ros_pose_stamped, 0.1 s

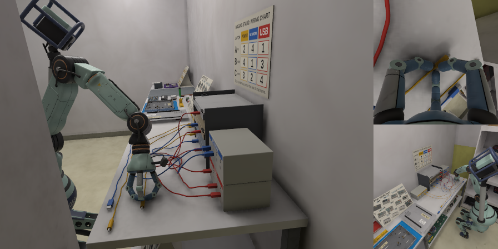R 433 -356 5, -1 -50 -86, -88 -41 25, 13, tips 0 -15 132, 12 7 130, -13 8 132. Base. Camera 536 -974 448, 8 95 -31, 99 -10 -6
pose: {position: {x: 0.4335, y: -0.3558, z: 0.0052}, orientation: {x: 0.831, y: -0.492, z: 0.127, w: 0.227}}
gripper: {position: 0.0129}
thumb: {thumb_x: 0.0000, thumb_y: -0.0147, thumb_z: 0.1322}
index: {index_x: 0.0117, index_y: 0.0074, index_z: 0.1304}
middle: {middle_x: -0.0127, middle_y: 0.0077, middle_z: 0.1319}
base: {forward: 0.0000, left: 0.0000, turn_left: 0.000}

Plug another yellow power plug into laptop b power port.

pose: {position: {x: 0.4331, y: -0.3568, z: 0.0018}, orientation: {x: 0.831, y: -0.491, z: 0.125, w: 0.227}}
gripper: {position: 0.0103}
thumb: {thumb_x: 0.0000, thumb_y: -0.0096, thumb_z: 0.1321}
index: {index_x: 0.0143, index_y: 0.0081, index_z: 0.1337}
middle: {middle_x: -0.0097, middle_y: 0.0057, middle_z: 0.1319}
base: {forward: 0.0001, left: 0.0000, turn_left: 0.000}
